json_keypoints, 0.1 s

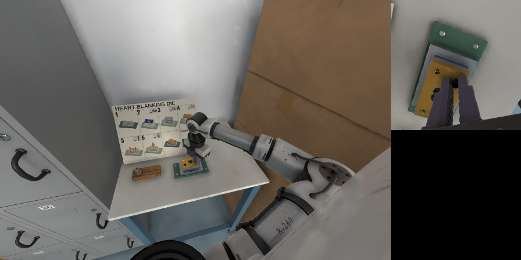R 587 -225 69, 1 0 -100, -94 -33 -1, 9. Base. Camera 246 -40 570, 69 -36 -63, -47 -89 0
{"arm": {"points": [585.8, -225.9, 189.0, 600.2, -220.7, 69.1, 573.3, -230.1, 68.8]}, "base": [0.0, 0.0, 0.000]}

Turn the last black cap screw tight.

{"arm": {"points": [586.9, -226.2, 190.0, 598.2, -228.2, 70.1, 578.2, -224.9, 69.9]}, "base": [-0.1, 0.0, 0.000]}
